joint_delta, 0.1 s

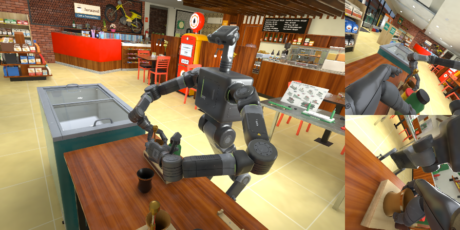R joints 60 28 -82 86 110 -86 -131, 335 -43 79, -3 41 -91, -100 5 5, 53, tips 17 12 124, 21 79 125, 4 82 125, -12 80 122, -28 78 109. L joints 50 57 -59 81 148 -74 -18, 399 199 241, -64 -69 -33, -72 69 -4, 96, tips 15 12 123, 21 -105 124, 4 -106 125, -13 -107 122, -27 -101 104. Torso joints 371. Base. Camera 705 893 703, -40 -83 -38, -91 39 10

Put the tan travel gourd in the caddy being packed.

R499499501495504497496487t500501500i500500500l500500500 Lt500500500i500499500m500500500r500500500l499497498 B500500500
